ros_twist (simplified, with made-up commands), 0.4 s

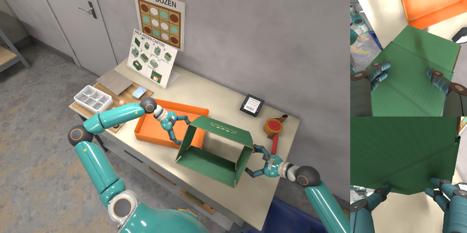R 478 -149 290, 24 73 -64, 96 -9 26, 74, tips 0 -45 145, 12 51 145, -12 42 146. L 478 155 290, 12 -73 -68, 96 -9 26, 77, tips 0 45 145, 12 -45 147, -12 -52 146. Base. Camera 37 -4 1117, 51 25 -83, 43 -90 -1

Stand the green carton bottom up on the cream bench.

right_twist: {linear: {x: 0.000, y: 0.000, z: 0.000}, angular: {x: 0.00, y: 0.00, z: 0.00}}
right_gripper: {position: 0.071}
right_thumb: {thumb_x: 0.000, thumb_y: 0.000, thumb_z: 0.000}
right_index: {index_x: 0.000, index_y: 0.000, index_z: 0.000}
right_middle: {middle_x: 0.000, middle_y: 0.000, middle_z: 0.000}
left_twist: {linear: {x: 0.000, y: 0.000, z: 0.000}, angular: {x: 0.00, y: 0.00, z: 0.00}}
left_gripper: {position: 0.075}
left_thumb: {thumb_x: 0.000, thumb_y: 0.000, thumb_z: 0.000}
left_index: {index_x: 0.000, index_y: 0.000, index_z: 0.000}
left_middle: {middle_x: 0.000, middle_y: 0.000, middle_z: 0.000}
cmd_vel: {linear: {x: -0.069, y: -0.097}, angular: {z: 0.083}}
